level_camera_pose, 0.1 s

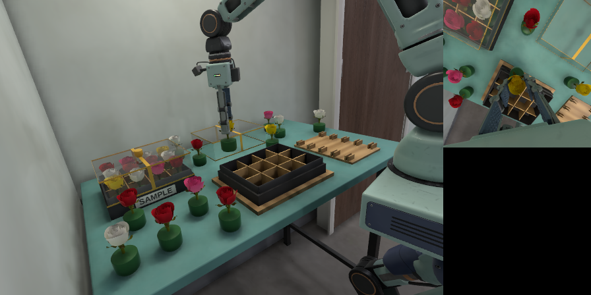R -9 201 723, -1 100 0, 23 1 97, 37. Base. Camera 371, -4 35 93, 99 12 0
R498550431499600500523501597037 B500500500

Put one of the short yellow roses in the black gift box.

R503547419499600499523501597036
